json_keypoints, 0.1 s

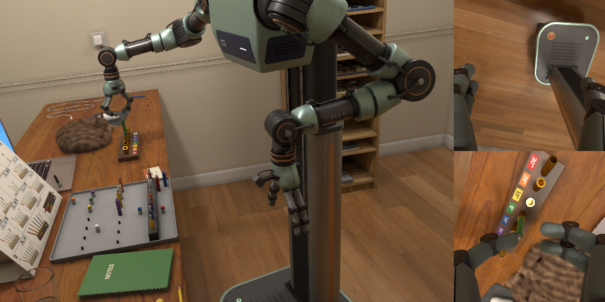R 390 -627 914, 0 -1 -100, 94 33 0, 24, tips 0 -21 129, 12 20 130, -12 20 131. L 130 259 841, 0 0 -100, 0 -100 0, 126, tips 0 75 145, 12 -74 147, -12 -74 147. Base. Camera 567 1073 1429, -31 -86 -40, -92 38 -9
{"right": {"points": [390.4, -625.6, 1034.0, 369.7, -633.8, 914.1, 410.9, -619.2, 913.9], "thumb": [0.0, -21.0, 129.3], "index": [11.5, 19.8, 130.4], "middle": [-11.5, 19.8, 130.7]}, "left": {"points": [130.0, 259.1, 960.9, 129.8, 186.1, 840.9, 129.9, 332.2, 840.9], "thumb": [0.0, 75.1, 145.5], "index": [11.5, -74.1, 146.5], "middle": [-11.5, -74.1, 146.5]}, "base": [0.0, 0.0, 0.000]}

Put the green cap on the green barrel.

{"right": {"points": [412.7, -580.7, 1036.8, 394.1, -587.3, 916.9, 430.5, -572.9, 916.8], "thumb": [0.0, -17.0, 128.3], "index": [11.5, 17.9, 129.4], "middle": [-11.5, 16.8, 129.7]}, "left": {"points": [130.5, 259.3, 960.8, 130.2, 186.1, 840.8, 130.2, 332.2, 840.7]}, "base": [0.1, 0.0, 0.000]}
